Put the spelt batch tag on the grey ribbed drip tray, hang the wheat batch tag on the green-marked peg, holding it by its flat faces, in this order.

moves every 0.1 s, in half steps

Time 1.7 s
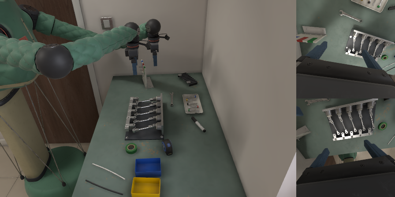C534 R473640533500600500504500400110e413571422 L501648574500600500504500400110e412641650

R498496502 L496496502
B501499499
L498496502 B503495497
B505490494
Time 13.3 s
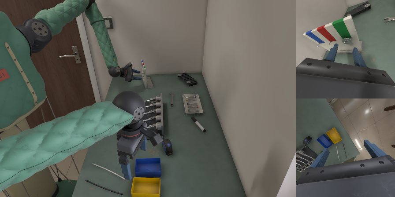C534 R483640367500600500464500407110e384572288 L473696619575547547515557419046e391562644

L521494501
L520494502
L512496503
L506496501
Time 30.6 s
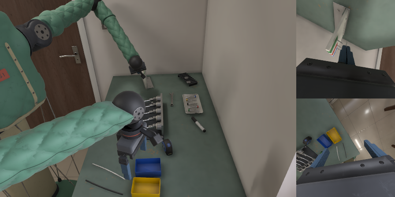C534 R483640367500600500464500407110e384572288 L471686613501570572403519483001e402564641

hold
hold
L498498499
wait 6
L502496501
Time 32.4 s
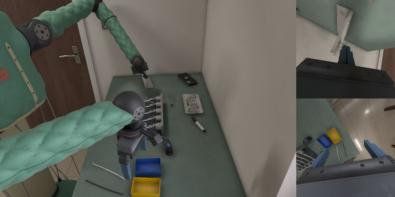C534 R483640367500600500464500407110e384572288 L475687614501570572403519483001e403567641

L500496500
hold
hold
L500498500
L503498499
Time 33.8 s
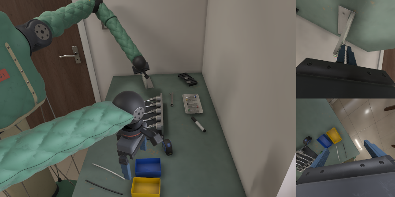C534 R483640367500600500464500407110e384572288 L477687615501570572403519483005e404568641

hold
hold
hold
hold
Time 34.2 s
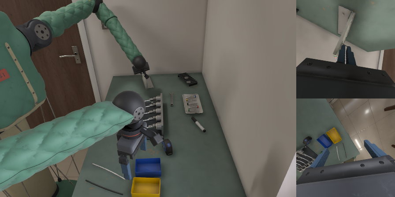C534 R483640367500600500464500407110e384572288 L477687614501570572403519483005e404568641

L496494495
L496490491
L498482485
L496476479
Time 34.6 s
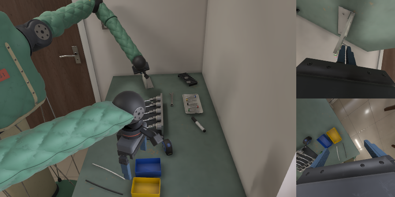C534 R483640367500600500464500407110e384572288 L477686613501570572403519483005e404568641

L486470473
L473466470
L458460466
L444456465
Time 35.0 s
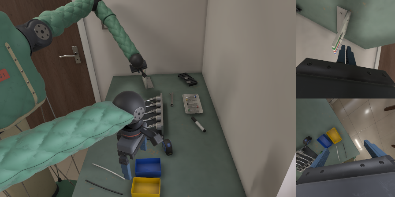C534 R483640367500600500464500407110e384572288 L472680607501570572403519483005e402564641

L439460469e487484502
L441466474500498500540
L454476480499498502540
L464482486501500503540
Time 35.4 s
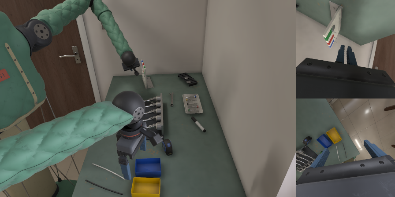C534 R483640367500600500464500407110e384572288 L461673601501570572403519482020e399558641

L476488493502500501540
L486492496
hold
hold
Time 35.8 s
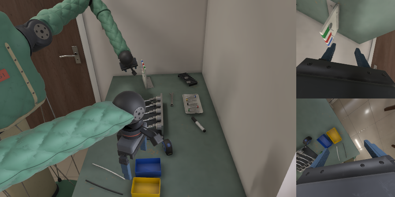C534 R483640367500600500464500407110e384572288 L458672600500569572403519482060e398557641

hold
hold
hold
hold
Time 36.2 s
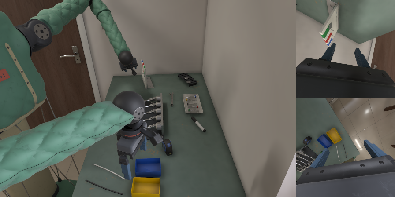C534 R483640367500600500464500407110e384572288 L458672600500569572403519482060e398557641

hold
hold
hold
hold
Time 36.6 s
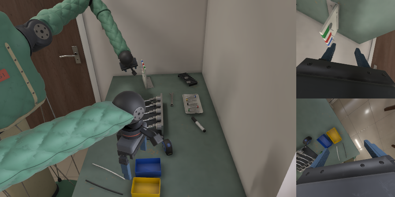C534 R483640367500600500464500407110e384572288 L458672600500569572403519482060e398557641

done
